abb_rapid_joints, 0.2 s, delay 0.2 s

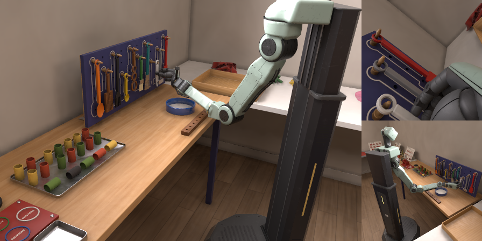R joints 55 23 78 132 18 -43, 520 -661 151, 86 -51 -1, -52 -86 -3, 11, tips 19 40 148, 31 69 150, 9 70 150, -13 52 68. Torso joints 578. Base. Camera 582 1294 744, -10 -90 -42, -100 8 5
MoveAbsJ [54.9,22.6,78.1,132.3,17.8,-42.6], vmax, fine, tool0;
g_MoveTo 10.6;
Set_thumb [18.9,40.0,148.3];
Set_index [30.9,69.4,150.0];
Set_middle [8.6,70.0,149.8];
Set_ring [-13.4,52.2,67.7];
Set_torso [577.9];
Set_base [0.0,0.0,0.0];

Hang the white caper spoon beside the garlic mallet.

MoveAbsJ [54.1,25.3,74.0,127.0,17.6,-37.3], vmax, fine, tool0;
g_MoveTo 0.0;
Set_thumb [20.4,57.5,142.6];
Set_index [29.5,60.8,147.0];
Set_middle [7.8,61.5,146.6];
Set_ring [-13.3,52.2,67.7];
